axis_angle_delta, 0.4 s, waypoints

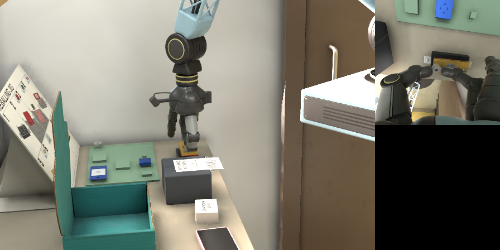R 505 293 52, 0 0 -100, 86 -51 0, 17, tips 0 -23 158, 30 113 166, 0 17 160, -30 113 167. Camera -704 1350 642, 72 -62 -31, -66 -75 -3

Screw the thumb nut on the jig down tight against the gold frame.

position: -0.1 -0.1 0.0; rotation: 0.00 0.00 -1.00 46.7; gripper: 0.2; thumb: 0.0 0.3 -0.2; index: 0.0 -0.3 0.2; middle: 0.0 -0.5 -0.2; ring: 0.0 -0.1 0.1
